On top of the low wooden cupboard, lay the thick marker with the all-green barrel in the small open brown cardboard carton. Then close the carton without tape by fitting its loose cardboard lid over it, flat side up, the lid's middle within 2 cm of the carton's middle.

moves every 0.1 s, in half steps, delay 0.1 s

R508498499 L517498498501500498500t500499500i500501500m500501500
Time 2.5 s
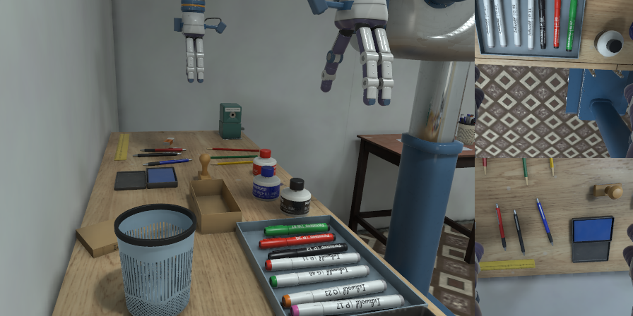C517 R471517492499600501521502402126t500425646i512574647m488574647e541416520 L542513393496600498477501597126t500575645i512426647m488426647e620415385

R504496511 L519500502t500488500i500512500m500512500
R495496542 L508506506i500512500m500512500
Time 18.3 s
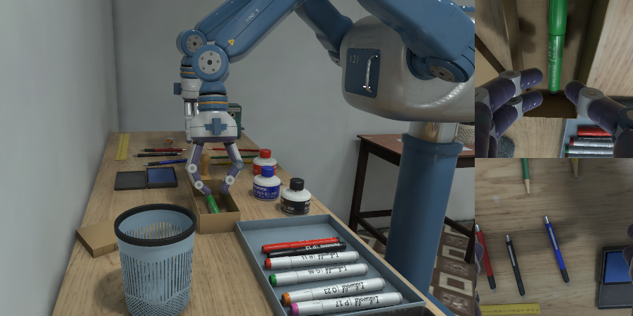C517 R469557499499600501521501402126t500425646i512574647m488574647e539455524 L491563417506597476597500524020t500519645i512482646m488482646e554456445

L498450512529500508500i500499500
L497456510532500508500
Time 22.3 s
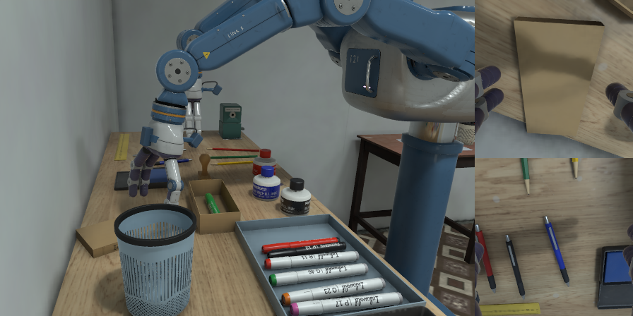C517 R469557499499600501521501402126t500425646i512574647m488574647e539455524 L463568404483598489564503424096t500557645i512444647m488445647e549474432

L519538505
L521536506
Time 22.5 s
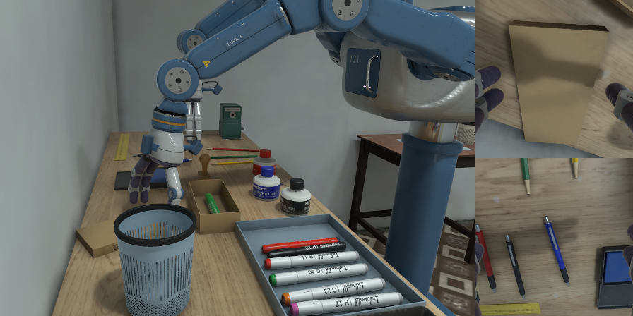C517 R469557499499600501521501402126t500425646i512574647m488574647e539455524 L463572404483598490564503424096t500557645i512444647m488445647e548477431

L519528505
L521524506
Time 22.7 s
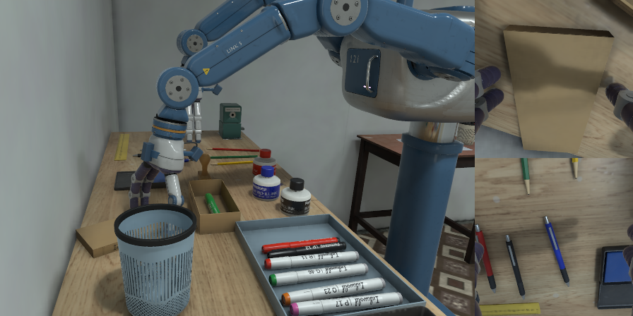C517 R469557499499600501521501402126t500425646i512574647m488574647e539455524 L463575404483598490564503424096t500557645i512444647m488445647e547479431

hold
L521508506501500496500
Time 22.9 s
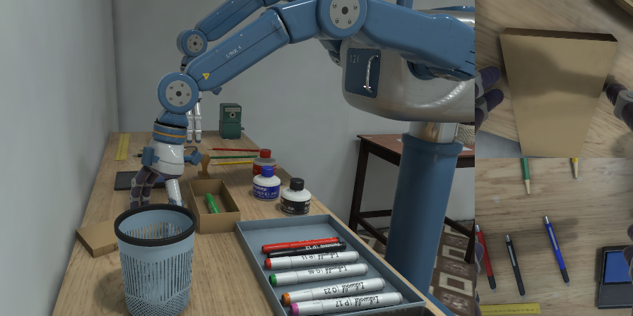C517 R469557499499600501521501402126t500425646i512574647m488574647e539455524 L463576404482598489564503424096t500557645i512444647m488445647e547480431

hold
hold
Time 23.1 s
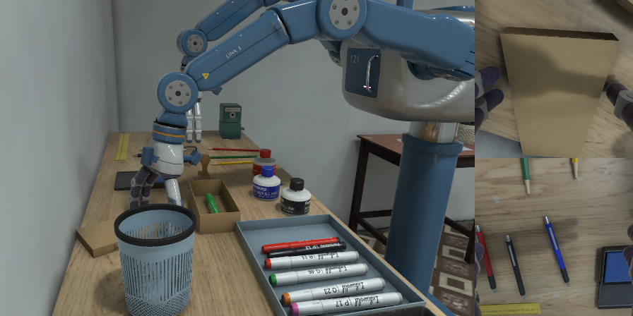C517 R469557499499600501521501402126t500425646i512574647m488574647e539455524 L463576404483598489564503424096t500557645i512444647m488445647e547481431

hold
hold
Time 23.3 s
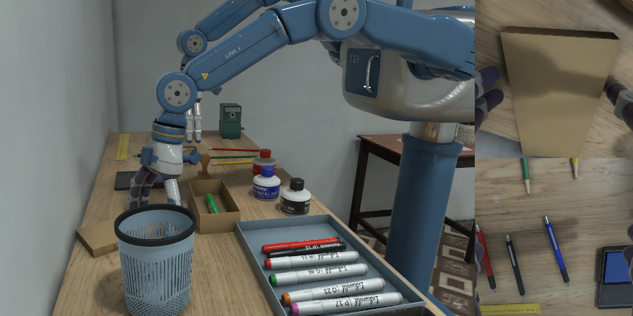C517 R469557499499600501521501402126t500425646i512574647m488574647e539455524 L463576404483598490564503424096t500557645i512444647m488445647e547481431

hold
L526508506
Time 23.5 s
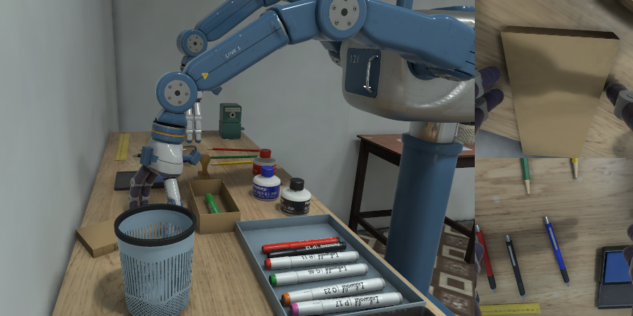C517 R469557499499600501521501402126t500425646i512574647m488574647e539455524 L463576404483598489564503424096t500557645i512444647m488445647e547481431

hold
hold
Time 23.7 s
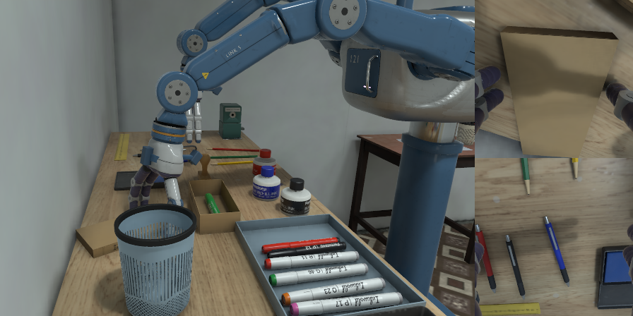C517 R469557499499600501521501402126t500425646i512574647m488574647e539455524 L463576404483598489564503424096t500557645i512444647m488445647e547480431

hold
Lt500486500i500512500m500511500
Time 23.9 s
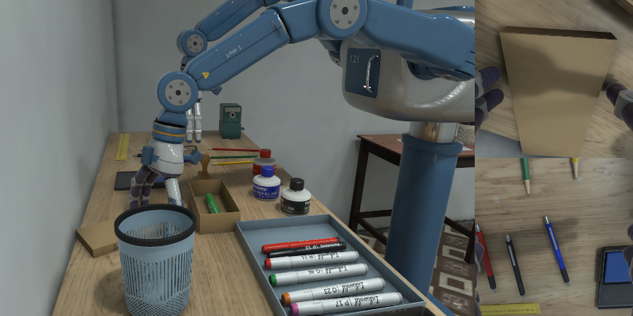C517 R469557499499600501521501402126t500425646i512574647m488574647e539455524 L463576404483598490564503424096t500557645i512444647m488445647e547480431

hold
Li500512500m500511500
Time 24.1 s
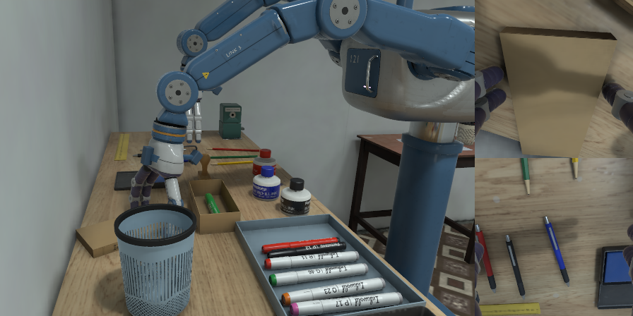C517 R469557499499600501521501402126t500425646i512574647m488574647e539455524 L463576404483598490564503424083t500550646i512450647m488450647e547480431

Lt500505500i500500499m500499500
Lt500501501i500504500m500503500
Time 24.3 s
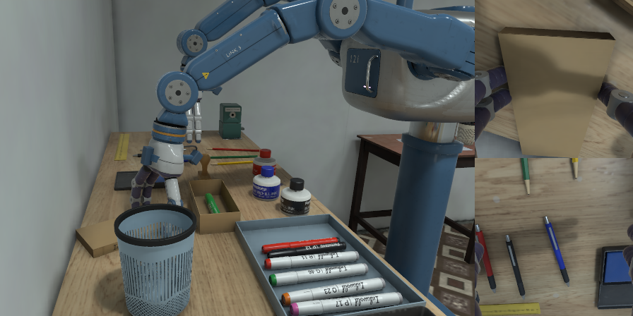C517 R469557499499600501521501402126t500425646i512574647m488574647e539455524 L463576404483598490564503424078t500548645i512453647m488453647e547480431

Lt500492500i500507500m500507500
Lt500483499i500515499m500515499
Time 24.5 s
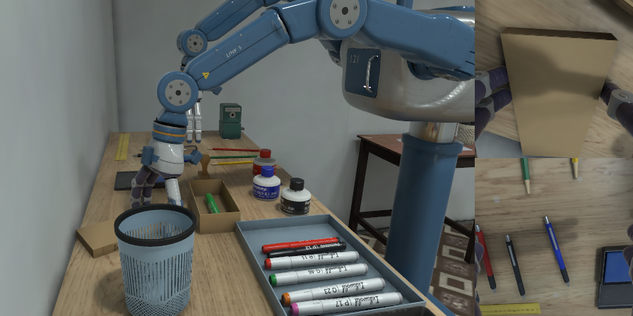C517 R469557499499600501521501402126t500425646i512574647m488574647e539455524 L463576404483598490564503424079t500550646i512454646m488454647e547480431

hold
L521486506t500484499i500515499m500514499
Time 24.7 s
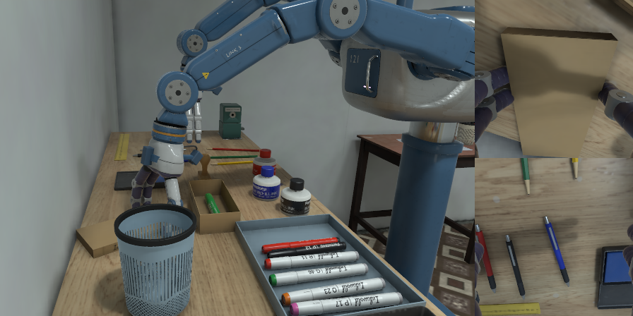C517 R469557499499600501521501402126t500425646i512574647m488574647e539455524 L463576404483598490564503424075t500548646i512456646m488456647e547480431

L519444508501496498500t500483499
L521426512500488500500
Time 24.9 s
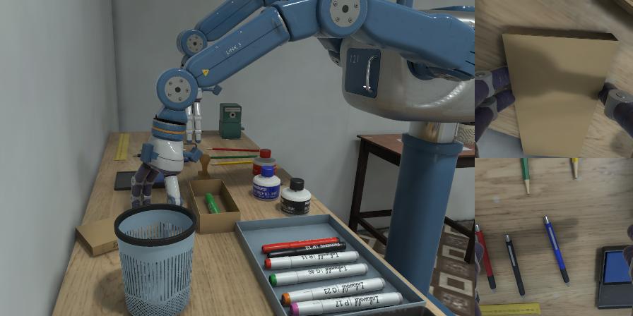C517 R469557499499600501521501402126t500425646i512574647m488574647e539455524 L463573404483598489565503424075t500548646i512457646m488457647e547479431

L525444517500474497500
L525474523501466496500
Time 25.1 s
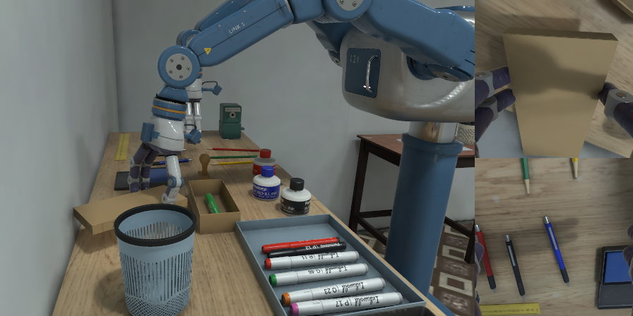C517 R469557499499600501521501402126t500425646i512574647m488574647e539455524 L463564405482598488569504428074t500548646i512457646m488457647e549472432

L521490522501464496500
L522498520500462497500
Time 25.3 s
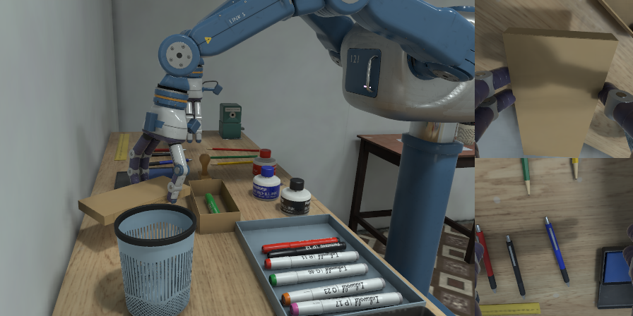C517 R470557499499600501521501402126t500425646i512574647m488574647e539455524 L464561407484598486578504437074t500548646i512457646m488457647e549470434

L522500520500462497500
L523500523500462497500
